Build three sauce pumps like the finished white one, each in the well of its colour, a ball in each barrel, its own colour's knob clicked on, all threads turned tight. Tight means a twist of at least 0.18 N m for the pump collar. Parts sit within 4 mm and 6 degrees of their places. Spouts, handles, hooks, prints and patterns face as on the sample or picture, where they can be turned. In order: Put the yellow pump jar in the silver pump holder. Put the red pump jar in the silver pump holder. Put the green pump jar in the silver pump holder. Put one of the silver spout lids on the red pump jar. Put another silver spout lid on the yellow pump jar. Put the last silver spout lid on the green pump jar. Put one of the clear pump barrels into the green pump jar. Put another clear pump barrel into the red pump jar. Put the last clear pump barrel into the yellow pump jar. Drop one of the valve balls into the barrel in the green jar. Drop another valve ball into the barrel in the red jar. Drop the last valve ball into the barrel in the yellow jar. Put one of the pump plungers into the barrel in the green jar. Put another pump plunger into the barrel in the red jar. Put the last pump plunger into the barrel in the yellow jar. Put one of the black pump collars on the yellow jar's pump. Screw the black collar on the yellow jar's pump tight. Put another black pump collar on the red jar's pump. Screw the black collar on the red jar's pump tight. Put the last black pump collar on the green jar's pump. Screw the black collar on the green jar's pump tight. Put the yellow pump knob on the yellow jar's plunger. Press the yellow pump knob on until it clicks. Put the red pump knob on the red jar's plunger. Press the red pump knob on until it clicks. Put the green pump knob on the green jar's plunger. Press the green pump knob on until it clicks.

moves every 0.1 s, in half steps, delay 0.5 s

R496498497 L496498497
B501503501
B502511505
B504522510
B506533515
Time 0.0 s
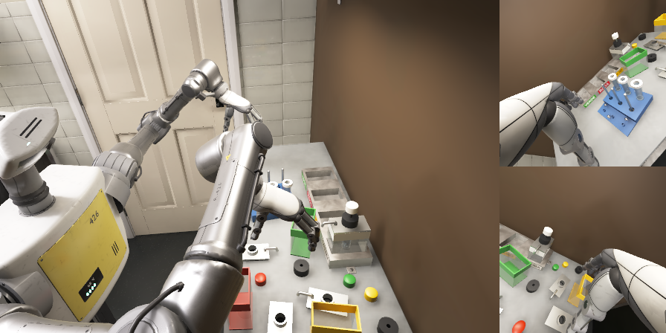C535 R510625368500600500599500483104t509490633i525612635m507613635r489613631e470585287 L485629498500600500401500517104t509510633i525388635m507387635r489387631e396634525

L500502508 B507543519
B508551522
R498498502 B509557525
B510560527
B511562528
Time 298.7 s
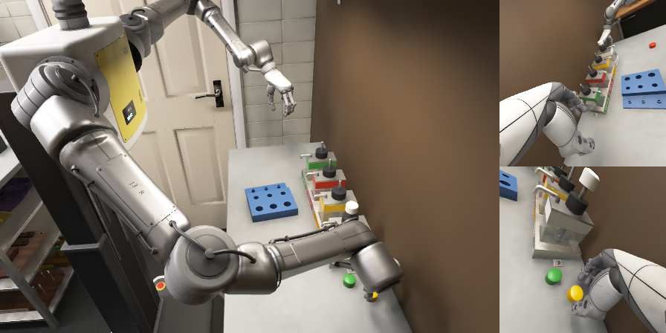C535 R567680369500600499562501579038t514524634i526578635m507577635r489544571e474597329 L522626529500600500427500569052t513484634i525415636m507415635r489456571e441529587

R498498500t500499500i500495500m500500499
Rt500505499i499498499m500498499r500500499
Rt501511498i499497499m500496498r500500497
Rt501514497i499496498m499494498
Rt501510498i500496499m499495499r500500497
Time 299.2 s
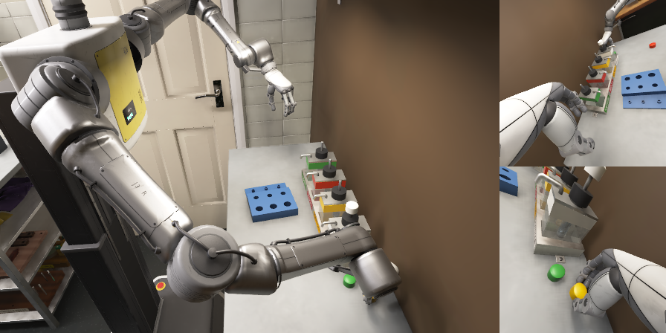C535 R567682369500600499562501579027t515527634i526570636m507570636r489544571e474599331 L522626529500600500427500569052t513484634i525415636m507415635r489456571e441528587

R498498498t501510498i499495499r500500497
Rt501510498m500494498r500500497
Rt501510498r500500497
Rt500511498r500501497
Rt500511497r500501497
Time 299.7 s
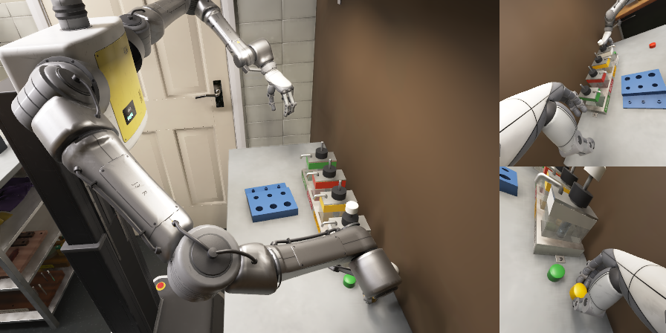C535 R567683369500600499562501579025t515528634i526570635m506570635r489544568e474599331 L522626529500600500427500569052t513484634i525415636m507415635r489456571e441529587

R496482500t500512497i499494498r500501497
R496454500t500512497e503476482
R498422502502498500500t500512497r500501498e503462468
R498398506502494500500t500513497m500494498e503454464
R494390514500494500500t500514497m500493498r500501499e503454466
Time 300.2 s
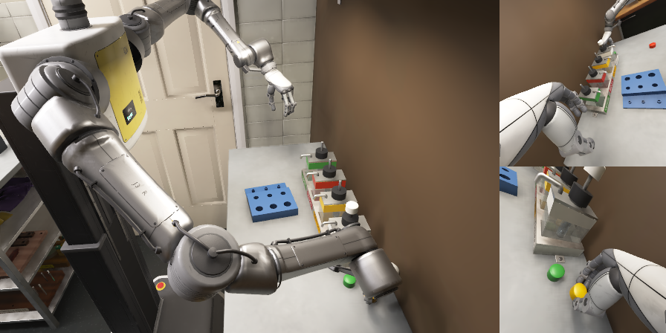C535 R567682369500600499562500579025t515528634i525570636m506569635r489545563e474599331 L522626529500600500427500569052t513484634i525415636m507415635r489456571e441529587

R495386522500494500500t500514496i499493498e507450474
R495392534500494500500t500514496e513454482
R493396546502494500500t500514496m500493497
R490404558500494502500t500514497
R490416570500494502500t500514497
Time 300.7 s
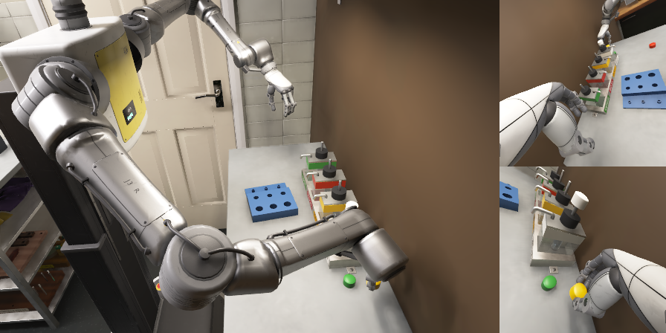C535 R567663370500600499560500580025t515528634i525570635m507569635r489546560e473589322 L522626529500600500427500569052t513484634i525415636m507415635r489456571e441528587

R487430582500494500500t500514497
R485444594502494500500t500514496
R485460602t500514496
R485472608500494500500t500514496
R483482610500494500500t500514497
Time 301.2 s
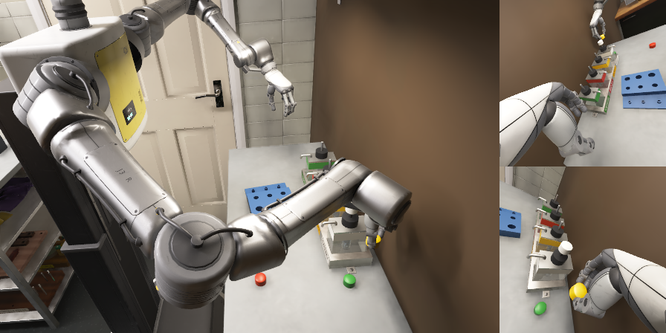C535 R566638383500600499555501583025t515528634i525570635m507569635r489546560e477579319 L522626529500600500427500569052t513484634i525415636m507415635r489456571e441528587

R483488610502494500500t500514497
R483494608502494500500t499514497
R483502606500494500500t499514496e536510571
R485514590500496500500t499514496e528510563
R490528558500496498500t499514496e515518546
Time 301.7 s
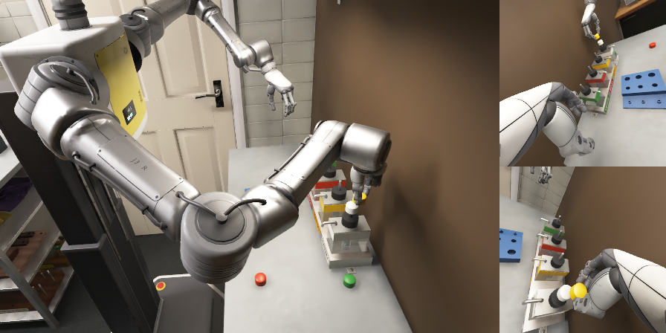C535 R562629409500600499551501586025t515528634i525570635m507569635r489546560e485579329 L522626529500600500427500569052t513484634i525415636m507415635r489456571e441528587

R493530526t499514497
Rt499514497
R498502496502500500500t499514497
Rt499514496
Rt499514496
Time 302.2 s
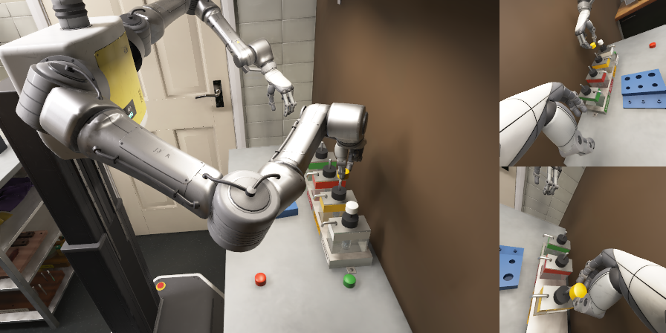C535 R559631433500600499547501588025t515528634i525570635m507569635r489546560e492583343 L522626530500600500427500569052t513484634i525415636m507415635r489456571e441528587

R498502500t499514496
R498506500t499514496
R498510498t499514497i500494499
R498508498t499514497
R498508498t499514496
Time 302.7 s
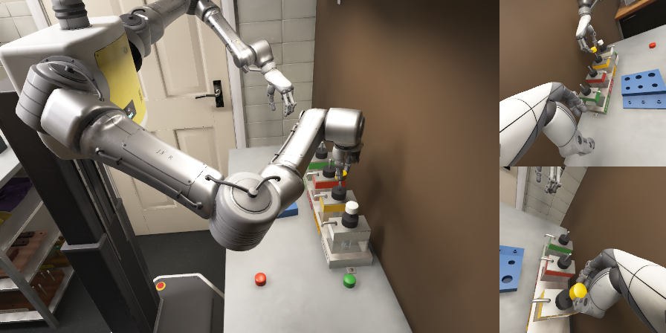C535 R559633434500600500547500588025t515528634i525570635m507569635r489546560e491584344 L522626529500600500427500569052t513484634i525415636m507415635r489456571e441528587

R498508498t499514496i499494498
R498508498t499514496
Rt499513497
Rt499514497
Rt499514497
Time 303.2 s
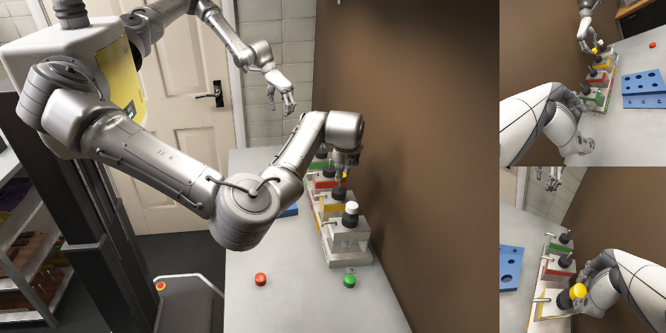C535 R559636434500600499547500588025t515528634i526569636m507569635r489546560e491585345 L522626529500600500427500569052t513484634i525415636m507415635r489456571e441528587

Rt499514496
Rt499514496
Rt499514496
R496498496t498514497
Rt498514497
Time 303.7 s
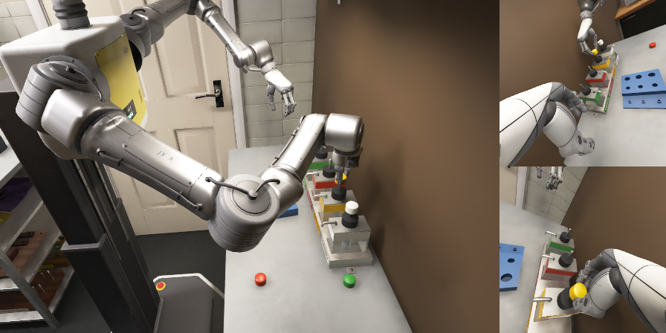C535 R559637434500600500547500588025t515528634i526569635m507569635r489546560e491586345 L522626530500600500427500569052t513484634i525415636m507415635r489456571e441528587

Rt498514497
R498498498t498514496
Rt498514496
Rt499517495i498492498m500491496
R498502498t500526492i498488497m499487495
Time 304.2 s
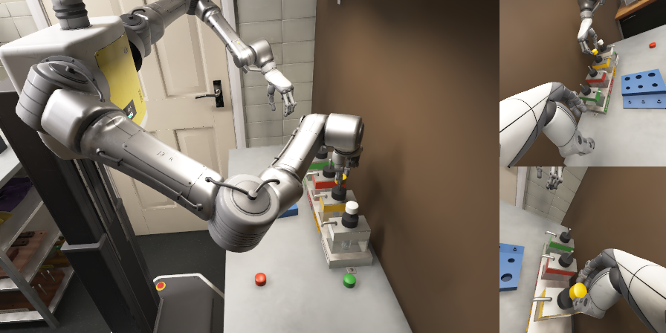C535 R559637434500600499547500588025t515528634i526569635m507569635r489546560e491586345 L522626530500600500427500569052t513484634i525415636m507415635r489456571e441528587

R498506498t500527491i498487496m499486494
R496506498t500528491i498486496
R496504498t500521494i498490497m500489496
R498502498t500507499i499497499m500496499
Rt500499500i500501500m500501500
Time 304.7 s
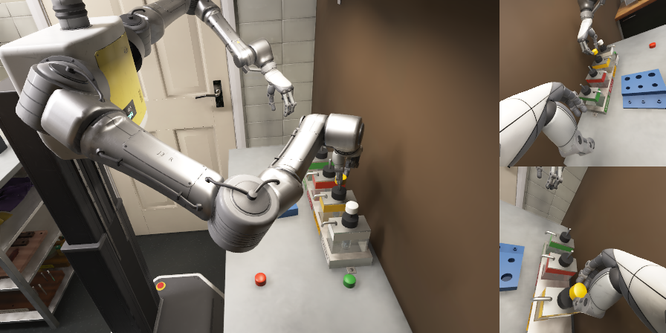C535 R559637434500600500547500588024t515529634i526569635m507569635r489546560e491586345 L522626530500600500427500569052t513484634i525415636m507415635r489456571e441528587

hold
Ri500501500m500501500
Rt500500499i500501500m500501500
Rt500498500i500503500m500503500
Rt499495500i500507500m500507500r500499503
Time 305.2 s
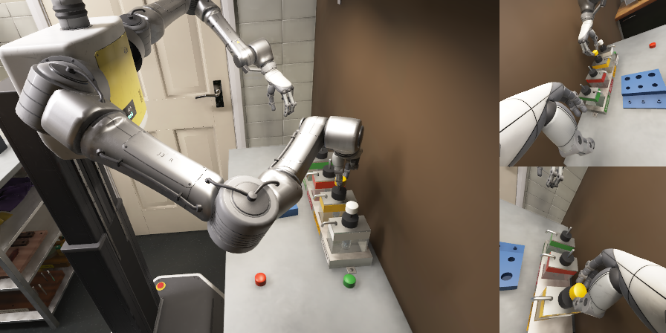C535 R559639434500600500547500588026t515527634i526570636m507569635r489546560e490587345 L522626530500600500427500569052t513484634i525415636m507415635r489456571e441528587

Ri500506500r500498506
Rt500498500r500497507
R496496498t500501500m500501500r500499506
R496482498t500502500r500500505
R496468496t500502500i499497500m500498500r500500504
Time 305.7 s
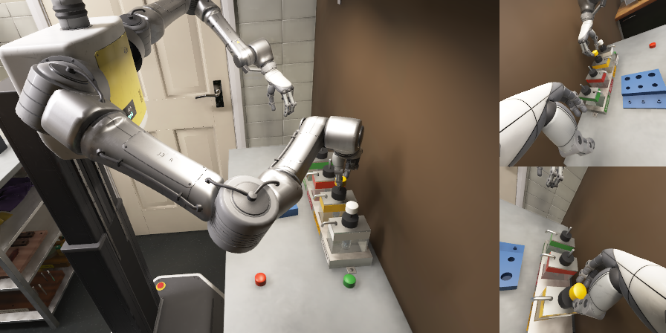C535 R559639434500600500547500588033t514525634i526574636m507574635r489546561e490587345 L522626530500600500427500569052t513484634i525415636m507415635r489456571e441528587

R496470496t501505500i499494500m500494500
R494484496i500494500
Ri500494500m500494500
R496500496t501503501i500494500m500494500
Rt500503501i500494500m500494500
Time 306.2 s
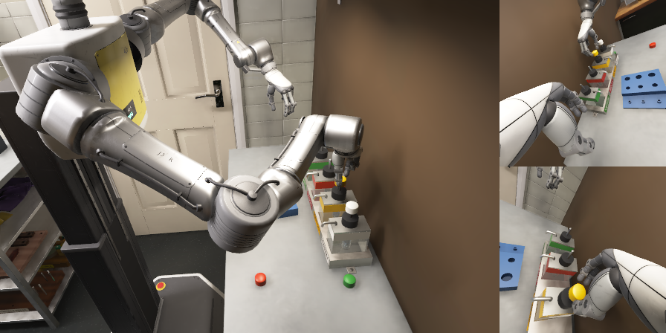C535 R559636434500600499547500588037t514524634i526577636m507577636r489544571e491585345 L522626530500600500427500569052t513484634i525415636m507415635r489456571e441528587

R498498498t501504500i500494500m500494500
Rt501506500i500494500m500494500
R498498498t501506500i500495500m500495500
Rt501505500
R496498496t501506500
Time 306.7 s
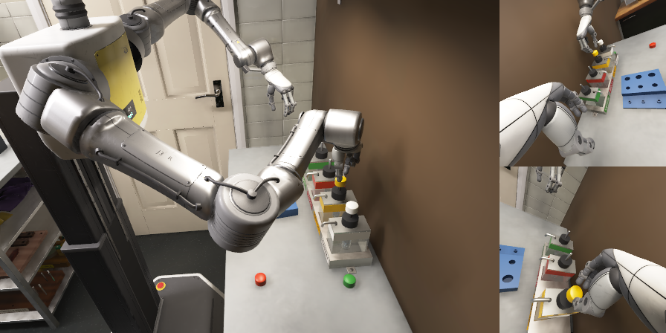C535 R559634434500600500547500588022t515530635i525567636m507567636r489543572e491585344 L522626530500600500427500569052t513484634i525415636m507415635r489456571e441528587

Rt500504499i500497499m500497499r500500499
R498500498t501512496i499494497m500494497r500500497
R498508498t500501500i500500499m500500499r501500500
R498516498t500499501i500503501m500502501r500500501
R496520498
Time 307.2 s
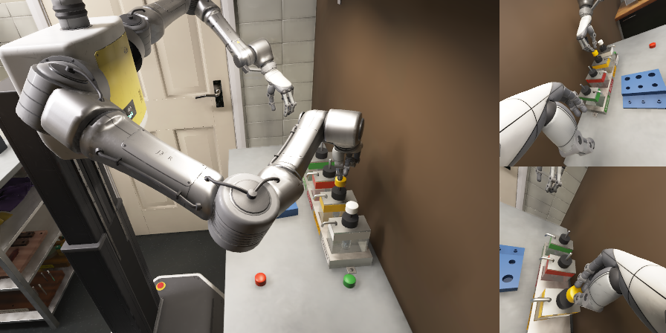C535 R559634434500600500547500588007t516538635i526561636m507561636r489543572e491585344 L522626530500600500427500569052t513484634i525415636m507415635r489456571e441528587

R496520498
R496528496m500502501
R498534494i501505502
R498534494i502506502m500504502
Ri502507503
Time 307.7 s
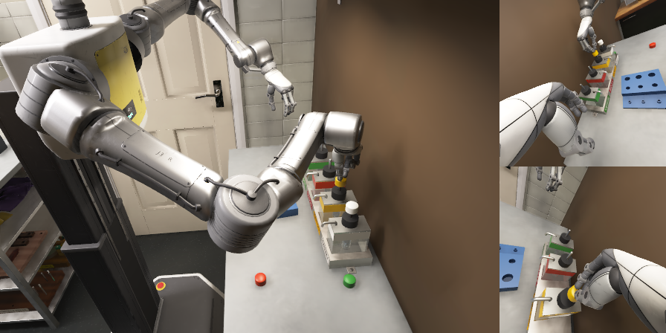C535 R559636434501600500547500588001t517541634i525557634m507559635r489543571e491586344 L522626530500600500427500569052t513484634i525415636m507415635r489456571e441528587

Ri502508503m500505503
Ri502509503
Rm501506503
R496528492i503510504
R496504492i503511504
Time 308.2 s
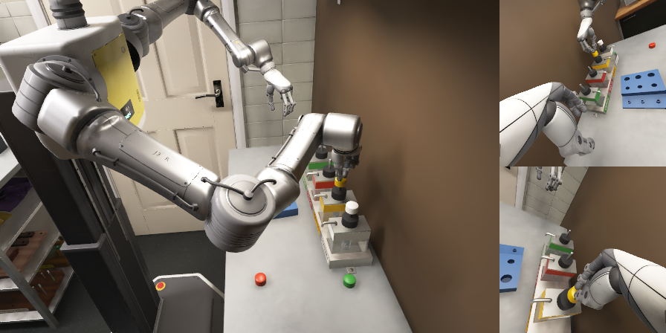C535 R559636434502600501547499588000t517541634i525556634m506558634r489543571e490586345 L521625530500600500427500569052t513484634i525415636m507415635r489456571e441529587

R494480492t500498500i503513504m501508503
R484468486t499495500i502517502m500511502
R467466475t499491500i500511500m500509500
R439492456t498490500i498505498m499507498
R422518442t498489500i498503498m499506498
R416540433t498489500i499505499m500507499
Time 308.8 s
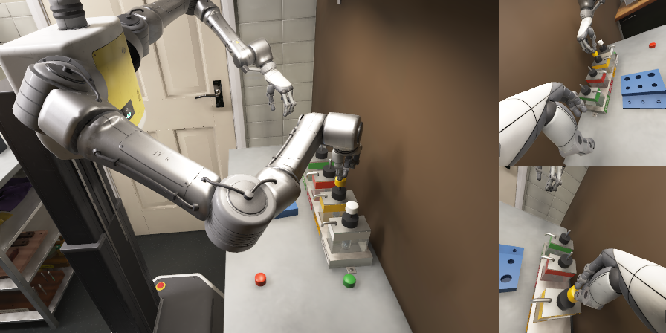C535 R559635434501600500547500588004t517541634i526560636m507562636r489543571e491585344 L522626530500600500427500569052t513484634i525415636m507415635r489456571e441529587

R418548431
R420554433
R422556438m500501500
R420558437500500502500
R420558437
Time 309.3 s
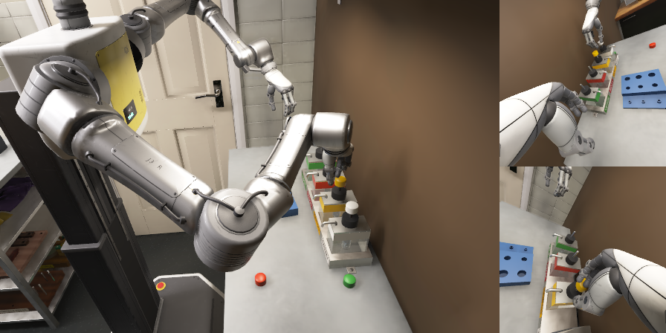C535 R547634424501600500547500588031t515528634i526575636m507575635r489543571e481587329 L522625530500600500427500569052t513484634i525415636m507415635r489456571e441528587

R420558437
R422560438
R424560438
R424562438
R424564440
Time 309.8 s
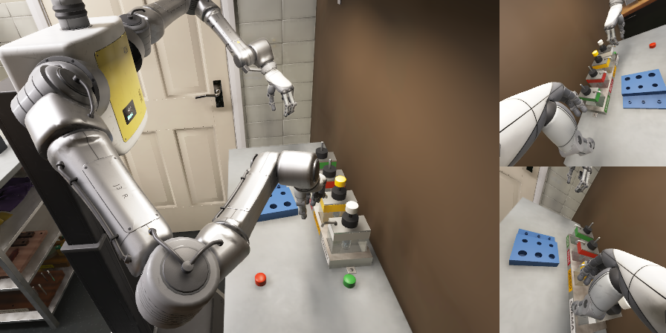C535 R527648408501600500547500588041t514522634i526579636m507579635r489543571e461593313 L522626529500600500427500569052t513484634i525415636m507415635r489456571e441528587

R426564444
R439556454
R457548467
R479528481
R492512494
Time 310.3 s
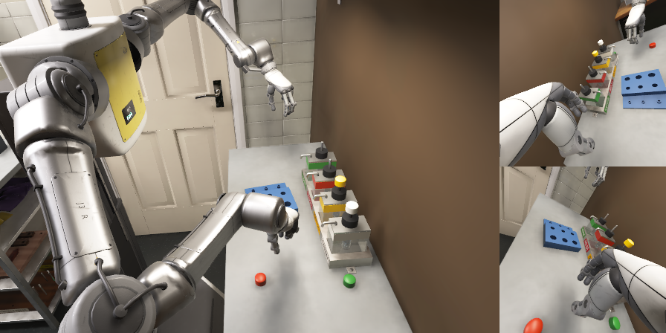C535 R507664392500600500547500588041t514522634i526579636m507579635r489543571e440594302 L522626529500600500427500569052t513484634i525415636m507415635r489456571e441528587

R498500500
hold
hold
hold
hold
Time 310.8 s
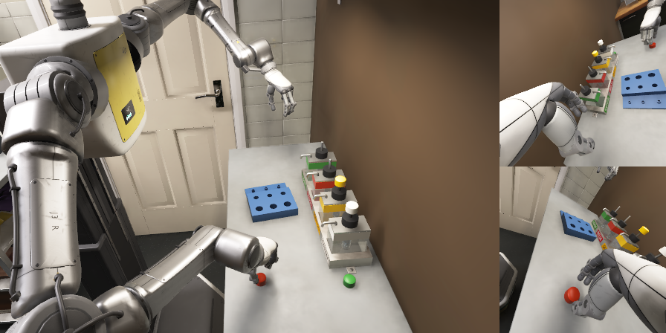C535 R496675383500600500547500588041t514522634i526579636m507579635r489543571e431595299 L522626529500600500427500569052t513484634i525415636m507415635r489456571e441528587

R498500502
hold
hold
hold
R498512500
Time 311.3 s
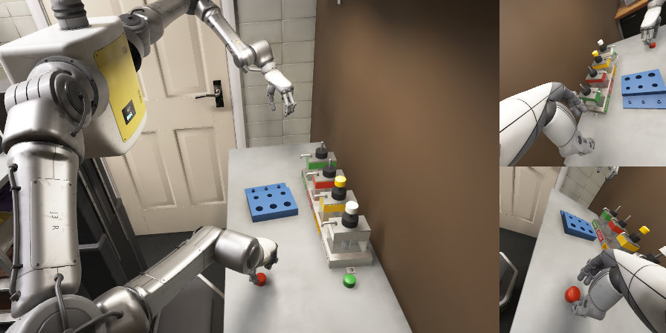C535 R496675383500600500547500588041t514522634i526579636m507579635r489543571e431595299 L522626529500600500427500569052t513484634i525415636m507415635r489456571e441528587

R498528500t501503500i500497500m500498500
R498534500t501506500i500494500m500495500
R498530498t501506500i500494500m500495500
R498518498t501505500i500494500m500495500
Rt501505500i500494500m500495500
Ri500493500m500495500
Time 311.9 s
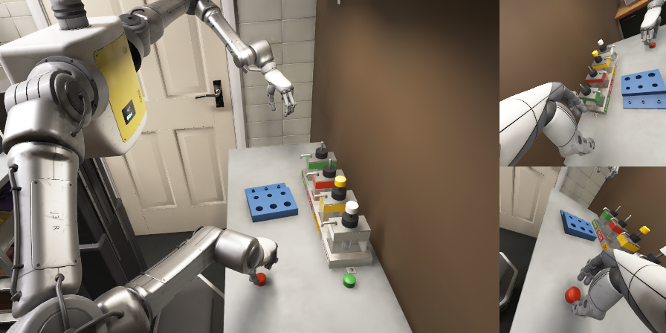C535 R496677384500600500547500588041t514522634i526579636m507579635r489543571e431596300 L522626529500600500427500569052t513484634i525415636m507415635r489456571e441528587

Rt500501499i500498499m500499499
Rt501507498i499496499m500498499r500500499
Rt501514496i499495498m500496498r500500497
R500494502t502517496i499493498m499494498
R504472508t501515497i499492498r500500497
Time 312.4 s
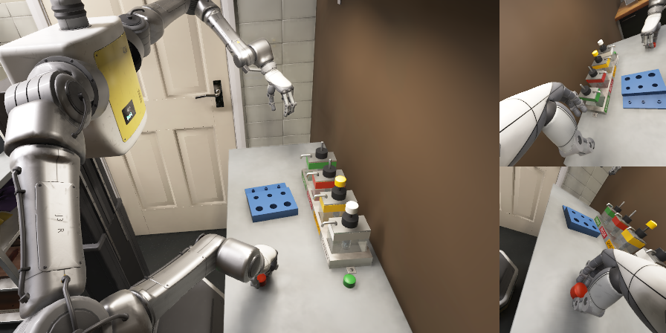C535 R496683384500600500547500588027t515528635i526571636m507572636r489543571e430599301 L522626529500600500427500569052t513484634i525415636m507415635r489456571e441528587

R513448518t501514497m500493498r500500497
R529432539500496500500t501514497i498491498r500500497
R544428559t501514496r500500497
R556432574500494500500t501515496r500501497
R560436578502494500500t501515496r500501497
